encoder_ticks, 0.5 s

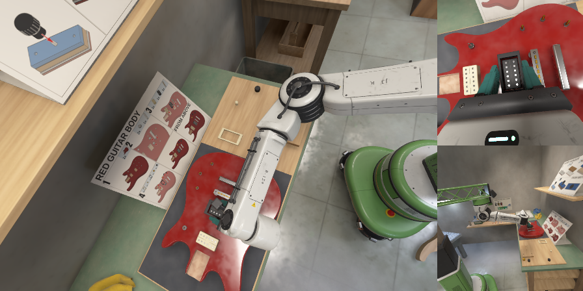R joints 26 71 -95 85 -150 85 94, 934 94 944, 57 -32 -75, -48 -87 0, 49. Torso joints 528. Base. Camera 804 160 1678, 13 -37 -92, -98 8 -18
2348,2854,966,3016,342,3013,3118,49,528,0,0,2048

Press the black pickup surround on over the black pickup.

2337,2874,928,3002,363,2987,3148,39,527,0,0,2048
